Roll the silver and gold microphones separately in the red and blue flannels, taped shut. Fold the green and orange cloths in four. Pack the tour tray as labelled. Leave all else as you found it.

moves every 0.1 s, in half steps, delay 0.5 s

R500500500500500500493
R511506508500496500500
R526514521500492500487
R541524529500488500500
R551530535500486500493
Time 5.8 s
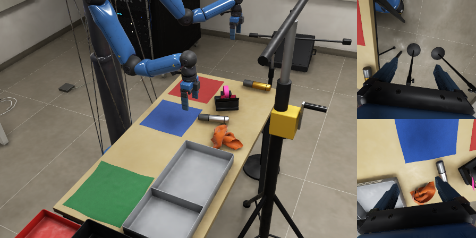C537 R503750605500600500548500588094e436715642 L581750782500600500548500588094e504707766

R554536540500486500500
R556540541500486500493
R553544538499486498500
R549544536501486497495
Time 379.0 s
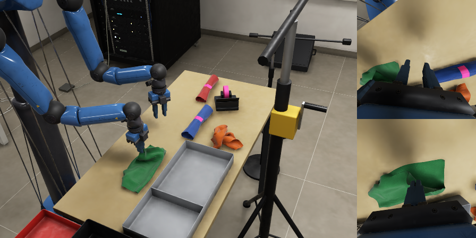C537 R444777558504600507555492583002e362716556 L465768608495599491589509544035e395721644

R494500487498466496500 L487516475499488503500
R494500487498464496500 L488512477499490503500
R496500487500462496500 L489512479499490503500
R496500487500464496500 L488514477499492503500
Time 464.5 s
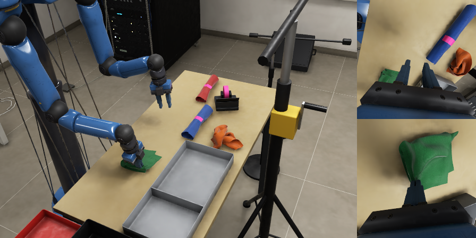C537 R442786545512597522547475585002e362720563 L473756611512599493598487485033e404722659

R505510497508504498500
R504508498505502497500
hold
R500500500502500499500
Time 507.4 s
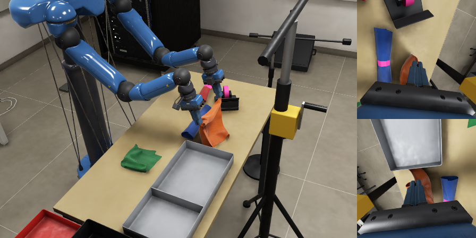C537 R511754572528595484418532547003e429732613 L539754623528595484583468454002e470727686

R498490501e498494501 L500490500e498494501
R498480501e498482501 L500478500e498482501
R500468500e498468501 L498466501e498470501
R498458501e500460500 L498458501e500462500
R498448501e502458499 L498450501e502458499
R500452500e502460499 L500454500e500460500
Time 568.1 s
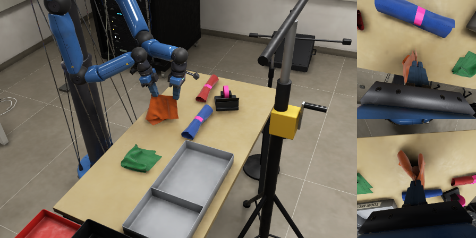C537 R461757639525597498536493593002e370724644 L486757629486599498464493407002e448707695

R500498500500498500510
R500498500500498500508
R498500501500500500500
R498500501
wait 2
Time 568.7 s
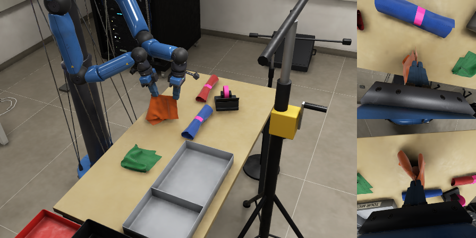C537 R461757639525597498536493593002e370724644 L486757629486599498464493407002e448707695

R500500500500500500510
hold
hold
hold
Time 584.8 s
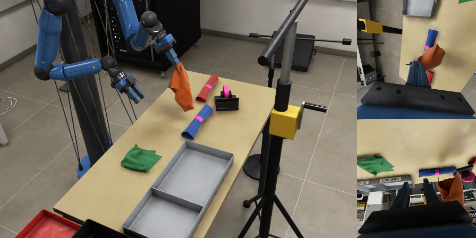C537 R443751622561572466544505589037e328716646 L490709631548584474427555541002e436713700

R506502504499498498500
R513506504497496495500
R521510505498494492500
R524512508498492492500
R528512511498492492500
R530514512499492489500
R535516512499490489500
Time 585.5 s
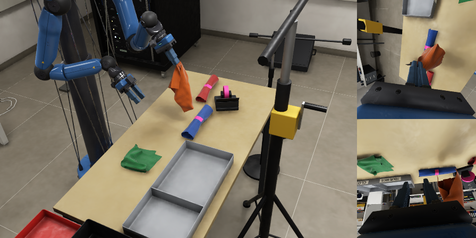C537 R444752622561572466544505590037e328716646 L490709631548584474427555541002e436713700

R535516512498490487500
R535516512498490487500
R534516514498490487500
R534516514498490487500
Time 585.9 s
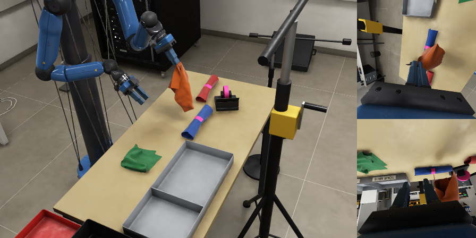C537 R448754623566568468540504592037e330716645 L490709631548584474427555541002e436713700

R533516512499490489503
R532514511497490490500
R529514512497490490500
R526512512500492491500
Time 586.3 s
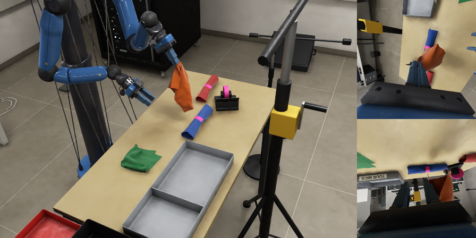C537 R457758626575560473533501595037e333718645 L490709631548584474427555541002e436713700

R521510507498494492500
R516508505499494494500
R512504505500496496500
R506502504
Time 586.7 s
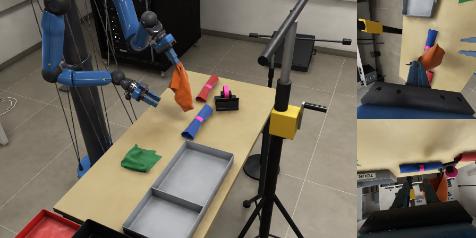C537 R464762629582553478525501597037e337719645 L490709631548584474427555541002e436713700

hold
hold
hold
R514504497498498496500 L500496500
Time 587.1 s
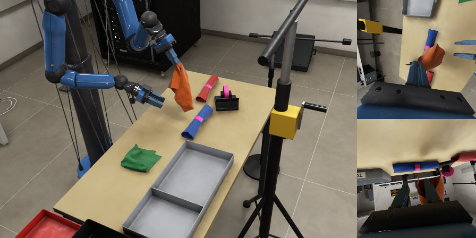C537 R469764631586548482520500598040e341720645 L490709631548584474427555541002e436713700

R530508494497498490497 L500494500
R541510493498500487500 L500492500
R546510493498500487500 L500490500
R547510492497498486500 L500488500
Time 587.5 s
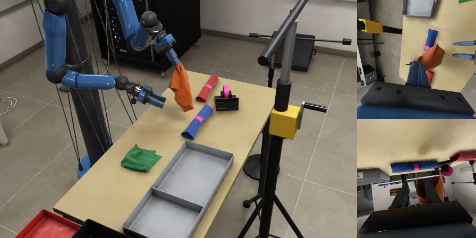C537 R470765631586547483520500598040e341721645 L490709631548584474427555541002e436713700

R547512492497498486500 L500488500
R544512494499500489500 L500490500
R538510495498500492500 L501492502
R531508495499500494500
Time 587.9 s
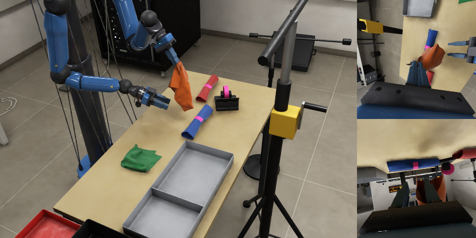C537 R477766630590540483519500598040e346722645 L490708631548584474427555541002e436713700

R527508495500500496496
R525506496498500496500
R525506496498500496500
R523506497
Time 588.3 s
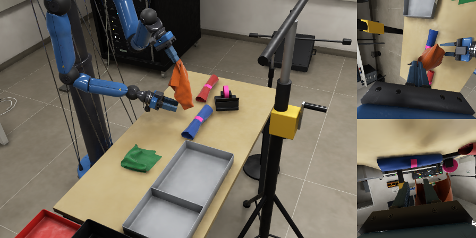C537 R488769628593532483518500598037e357723645 L490706631548584474427555541002e437712698

R521506496500500496500
R519506497e523498497 Le500498500
R517506498499500498497e526486498
R513500498
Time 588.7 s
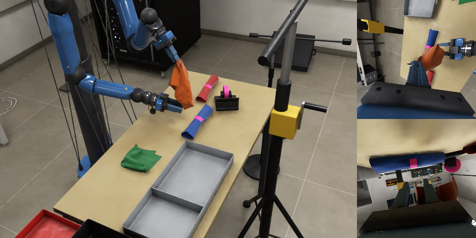C537 R493770627594529483518500598036e364724644 L490706631548584474427555541002e437712698

R507506501
R504498500
hold
hold
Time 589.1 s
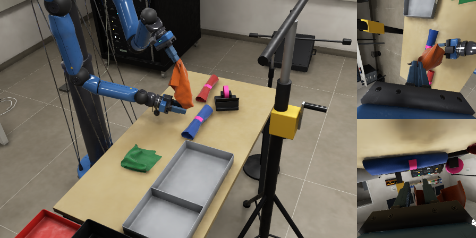C537 R499771626595528483518500598030e369725643 L490705631548584474427555541002e437713697

hold
hold
hold
hold
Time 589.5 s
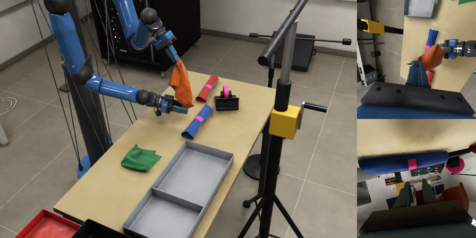C537 R500772626595527483517500598030e372724643 L490706631548584474427555541002e437712698

hold
R500500500499500498470
hold
hold
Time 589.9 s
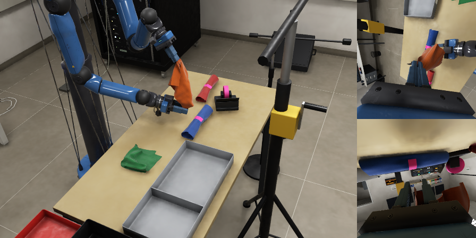C537 R500772626595527483518500598030e372724643 L490706631548584474427555541002e437712698

hold
hold
hold
hold
hold
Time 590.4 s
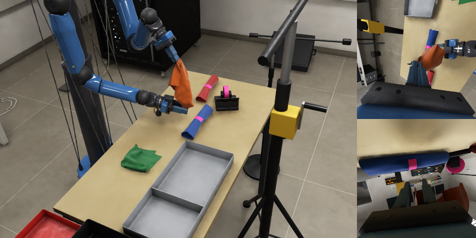C537 R500772626595526483518501598030e372724643 L490706631548584474427555541002e437712698

hold
hold
hold
hold
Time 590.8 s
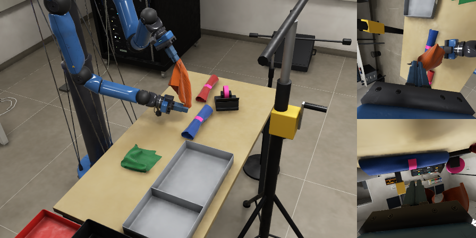C537 R500772626595526483518500598005e372724643 L490706631548584474427555541002e437712698

hold
hold
hold
hold
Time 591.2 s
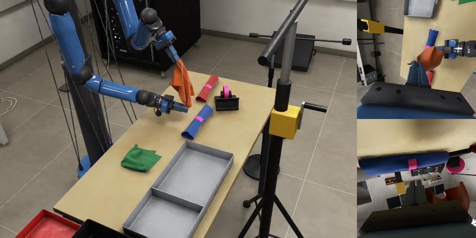C537 R500772626595526483518500598005e372724643 L490706631548584474427555541002e437712698

hold
hold
hold
hold
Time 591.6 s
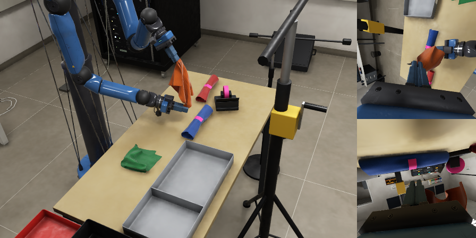C537 R500772626595526483518500598005e372724643 L490706631548584474427555541002e437712698

hold
hold
hold
hold
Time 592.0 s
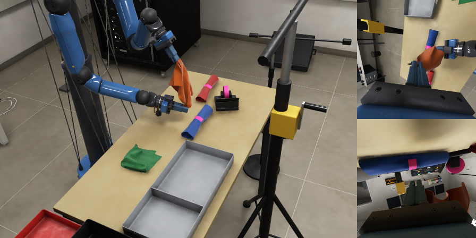C537 R500772626595526483518500598005e372724643 L490706631548584474427555541002e437712698

hold
hold
hold
hold
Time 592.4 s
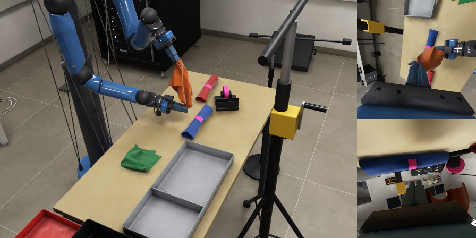C537 R500772626595526483518500598005e372724643 L490706631548584474427555541002e437712698

hold
hold
hold
hold
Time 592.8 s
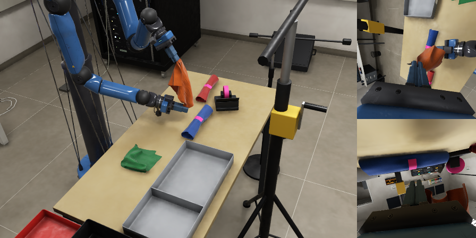C537 R500772626595526483518500598005e372724643 L490706631548584474427555541002e437712698

hold
hold
hold
hold
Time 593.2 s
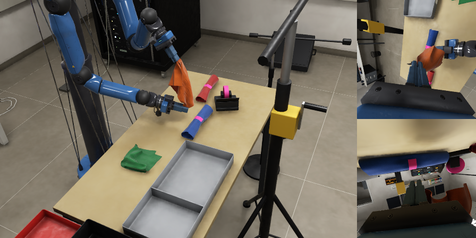C537 R500772626595526483518500598005e372724643 L490706631548584474427555541002e437712698

hold
hold
hold
hold
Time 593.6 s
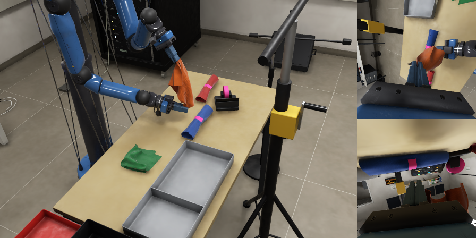C537 R500772626595526483518500598005e372724643 L490706631548584474427555541002e437712698

hold
hold
hold
hold
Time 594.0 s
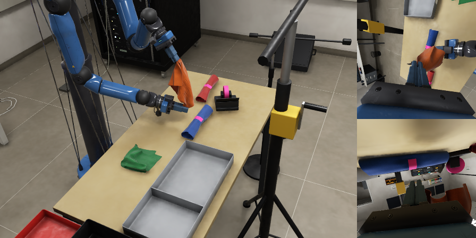C537 R500772626595526483518500598005e372724643 L490706631548584474427555541002e437712698

hold
hold
hold
hold
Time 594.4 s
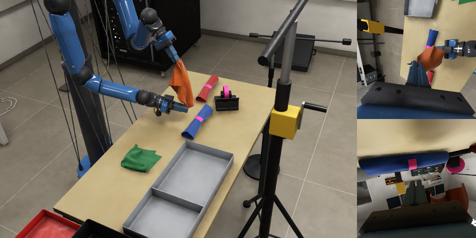C537 R500772626595526483518500598005e372724643 L490706631548584474427555541002e437712698

hold
hold
hold
hold
hold
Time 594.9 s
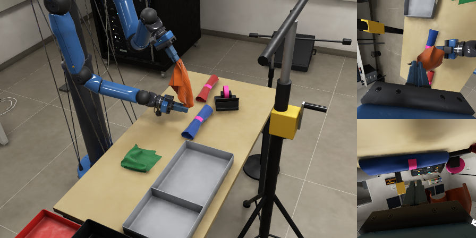C537 R500772626595526483518500598005e372724643 L490706631548584474427555541002e437712698

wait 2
R500496500502504499500
R501496502501508502500
R501496502502510504500 L499500503
R500496500502510504500 L500500504
R498496501501512506500 L501500506
R498496501502512508500 L501500506
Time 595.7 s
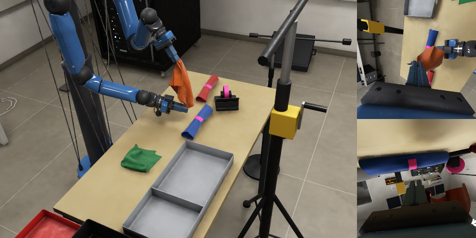C537 R500772626595526482518500598005e372724643 L490706631548584474427555541002e437712698

R498496501502508508500 L503502505
R497496499502506508500 L504502507
R497494499503504510500 L502502508501500502500
R497494499504500513500 L503502510501502502500
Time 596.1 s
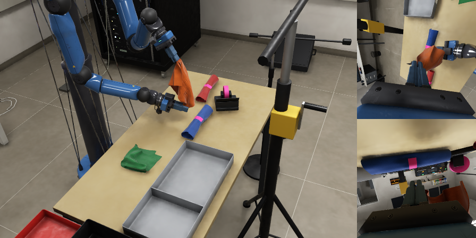C537 R500772626593528477524499597005e372724643 L490706631548584474427555541002e437712698

R497492499505500515500 L505502511503502501500
R497490499505500518500 L506504513
R497488499505498520500 L504504513501502502500
R496486497506498517500 L504506513501502502500
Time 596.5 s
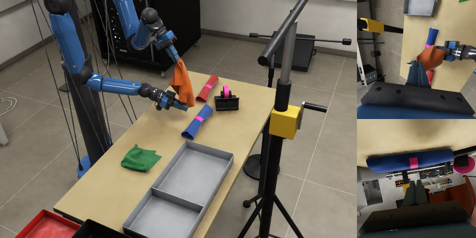C537 R500771626589535470532500595005e372724644 L491706633548584474427554541002e437713700

R496484497505498515500 L505506515503502501500
R496484497504496512500 L505506515504502503500
R496482497501496506500 L505508515504502503500
R496482496497494504500 L506510517504502503500
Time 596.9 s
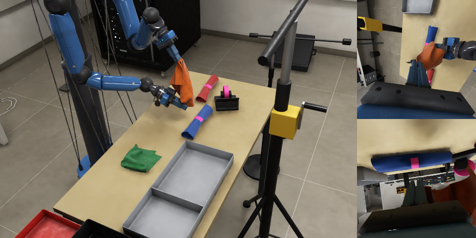C537 R499769626584547472531500595005e372724644 L492707635547585474427553543002e438713701

R492480493497492504500 L507512519504504503500
R492478493496488502500 L508514521504504503500
R494476492494484501500 L509518522505504502500
R494476492494482501500 L510520524506504504500
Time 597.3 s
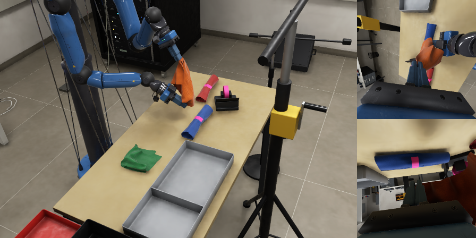C537 R498765625579556476529500596005e372724643 L493709639545586475427551545002e438714703

R493476490494480501500 L510522524504506504500
R492476488492480502500 L509524527504508504500
R490474489492478502500 L509526527506508504500
R490474489492476502500 L511526526506506504500
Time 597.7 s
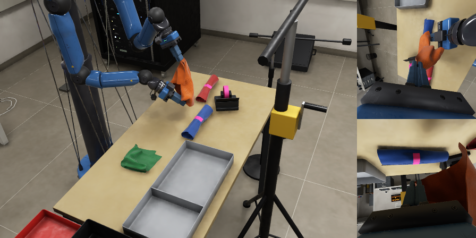C537 R497761624580557481521503598005e371724643 L495712643542587476427548548002e439715705

R490474489490476503500 L509526527506508504500
R490472489490476503500 L509524527508508503500
R490472489492476502500 L508524525508508503500
R490472489492476502500 L507524523506508504500
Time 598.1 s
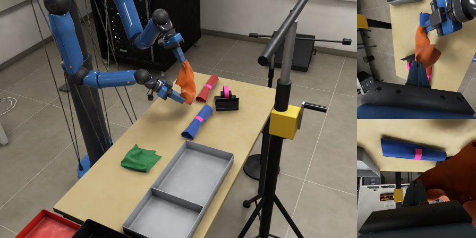C537 R495755621581557490506509599005e369724643 L497717648538590478428544554002e439717710

R491472491492478502500 L506524521506510504500
R491472491492478502500 L507522519505510502500
R491470491492478502500 L505518518504510500500
R492474493492480502500 L503514514504510500500
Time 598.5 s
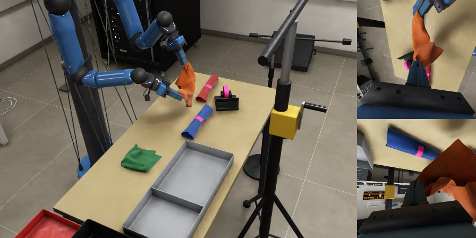C537 R493749619581558502487515598005e369724643 L499723654535592481431539560002e438718714

R494484496496488502500 L502508508504506500500
R497494499
R500498500500500500500
R500500500
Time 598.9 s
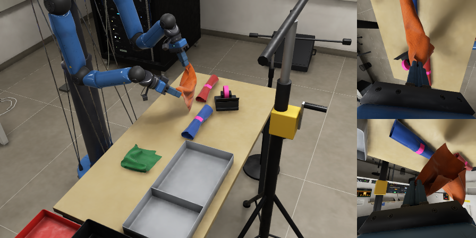C537 R491743617579560512470521593005e372724641 L501728659532593482435535567002e437719717

hold
hold
hold
hold
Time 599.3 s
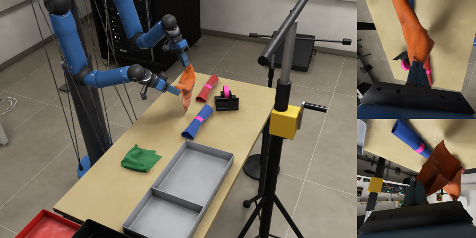C537 R490740616578561517463523590005e374723640 L501730660531593483437534570002e437720718

hold
hold
hold
hold
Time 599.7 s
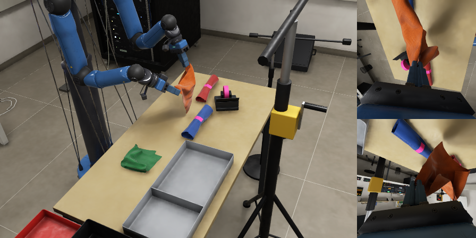C537 R490740616578561516463523590005e374723640 L501730660531593483437534570002e437720718

hold
hold
hold
hold
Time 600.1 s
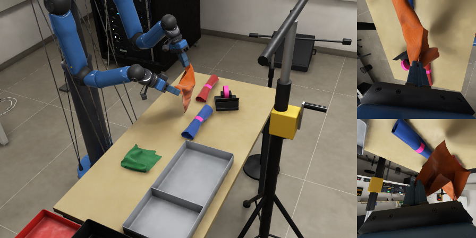C537 R490740616578561516463523590005e374723640 L501730660531593483437534570002e437720718

hold
hold
hold
hold
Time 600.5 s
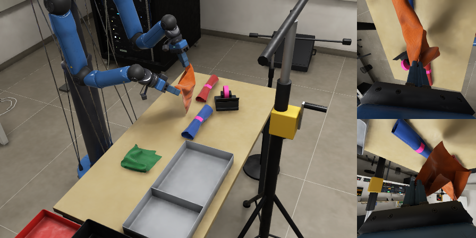C537 R490740616578561516463523590005e374723640 L501730660531593483437534570002e437720718

hold
hold
hold
hold
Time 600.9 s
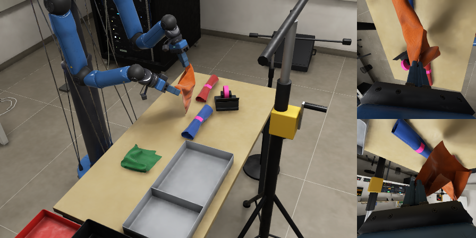C537 R490740616578561516463523590005e374723640 L501730660531593483437534570002e437720718

hold
R496486496496488502500 L500506504502506499514
R490472494492478502500 L500512509504512498516
R489466492492476502500 L498514510504516496500
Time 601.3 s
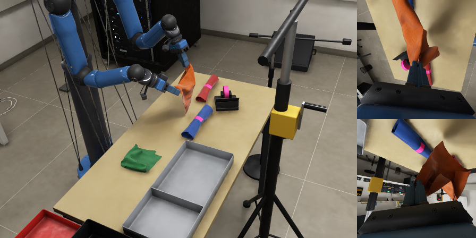C537 R490740616578561516463523590005e374723640 L501730660531593483437534570002e437720718

R489464492492476502500 L498512510504518496518
R489464492490474503500 L498508510504518496500
R490466494491474504500 L498506510505518493500
R490468494493478504500 L496506511505520493500
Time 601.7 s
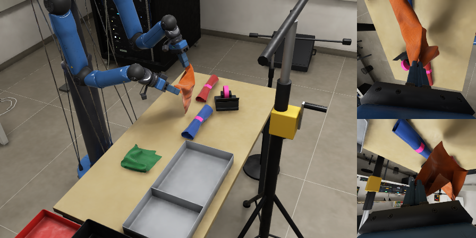C537 R489738616576562520458525587005e375723639 L501731661531593483440533572004e437720719

R491468496492480502500 L496504511507520492500
R492468497492480502500 L495502512506520490500
R493468499495482503500 L491502513505522488503
R494470501496486502500 L489502514507524487500
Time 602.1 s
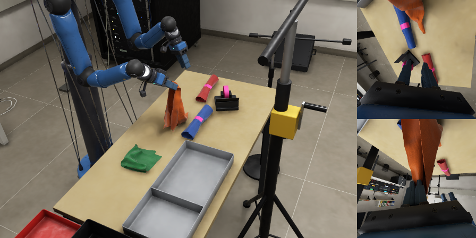C537 R487730614570565529441530575005e380722635 L501733663532593482451533581028e434721722

R494470501496486502500 L489502514506524486504
R494470501496488502500 L490502516506524486500
R494470501496488502500 L490502516506524486503
R494470501496488500500 L489502514506522486500
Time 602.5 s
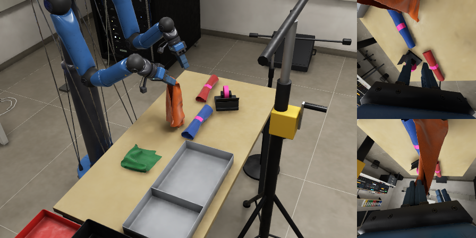C537 R485723613564568536430532564005e387721631 L500734665536591481467532589028e431722725

R495470503496488500500 L488500513506522486500
R495472503496490502500 L489500510504520487500
R496478502496492502500 L491500509504516489503
R496482502 L493500508504514491500
